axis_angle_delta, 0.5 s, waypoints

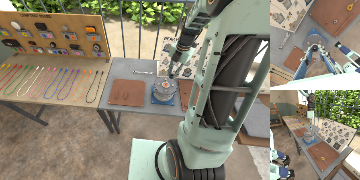R 484 -27 203, 0 0 -100, -60 -80 0, 25. Base. Camera -9 143 712, 57 6 -82, 11 -99 0

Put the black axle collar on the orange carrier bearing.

position: -0.7 1.4 -0.2; rotation: 0.66 0.75 0.00 0.4; gripper: 2.2
base: 0.0 0.0 0.0
